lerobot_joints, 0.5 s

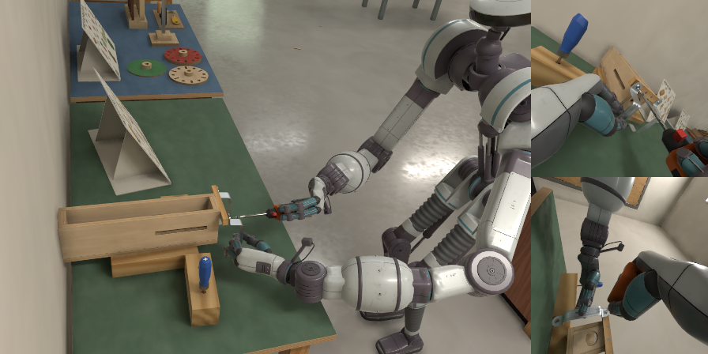R joints 39 7 -41 102 -8 -12 -35, 739 194 971, 97 15 -17, -4 86 51, 36, tips 27 30 154, 30 87 155, 5 85 154. L joints 57 43 -44 73 137 -29 -8, 854 214 895, 11 -96 -25, -99 -10 -2, 2, tips 21 -47 153, 30 -69 155, 6 -69 154. Torso joints 490. Base. Camera 1146 1197 1888, -26 -76 -60, -97 23 13
{"right_j1.pos": 38.9, "right_j2.pos": 6.5, "right_j3.pos": -41.2, "right_j4.pos": 102.1, "right_j5.pos": -8.2, "right_j6.pos": -11.6, "right_j7.pos": -35.0, "right_grip.pos": 30, "right_thumb_x.pos": 26.5, "right_thumb_y.pos": 30.4, "right_thumb_z.pos": 153.7, "right_index_x.pos": 30.2, "right_index_y.pos": 87.2, "right_index_z.pos": 155.0, "right_middle_x.pos": 5.2, "right_middle_y.pos": 85.4, "right_middle_z.pos": 154.0, "left_j1.pos": 57.4, "left_j2.pos": 42.9, "left_j3.pos": -44.5, "left_j4.pos": 72.9, "left_j5.pos": 137.5, "left_j6.pos": -28.6, "left_j7.pos": -7.8, "left_grip.pos": 1, "left_thumb_x.pos": 21.5, "left_thumb_y.pos": -46.8, "left_thumb_z.pos": 153.1, "left_index_x.pos": 29.7, "left_index_y.pos": -68.6, "left_index_z.pos": 155.1, "left_middle_x.pos": 5.7, "left_middle_y.pos": -69.0, "left_middle_z.pos": 154.4, "t1.pos": 490.0, "forward.pos": 0.0, "left.pos": 0.0, "turn_left.pos": 0.0}

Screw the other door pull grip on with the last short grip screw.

{"right_j1.pos": 39.7, "right_j2.pos": 6.6, "right_j3.pos": -41.2, "right_j4.pos": 101.4, "right_j5.pos": -7.8, "right_j6.pos": -11.5, "right_j7.pos": -34.7, "right_grip.pos": 17, "right_thumb_x.pos": 27.1, "right_thumb_y.pos": 58.4, "right_thumb_z.pos": 145.6, "right_index_x.pos": 29.6, "right_index_y.pos": 69.3, "right_index_z.pos": 150.3, "right_middle_x.pos": 5.2, "right_middle_y.pos": 78.6, "right_middle_z.pos": 151.3, "left_j1.pos": 57.4, "left_j2.pos": 43.0, "left_j3.pos": -44.5, "left_j4.pos": 72.9, "left_j5.pos": 137.5, "left_j6.pos": -28.6, "left_j7.pos": -7.8, "left_grip.pos": 0, "left_thumb_x.pos": 22.6, "left_thumb_y.pos": -69.0, "left_thumb_z.pos": 145.0, "left_index_x.pos": 28.9, "left_index_y.pos": -53.8, "left_index_z.pos": 149.1, "left_middle_x.pos": 6.0, "left_middle_y.pos": -61.3, "left_middle_z.pos": 150.7, "t1.pos": 490.1, "forward.pos": -0.2, "left.pos": 0.0, "turn_left.pos": 0.0}
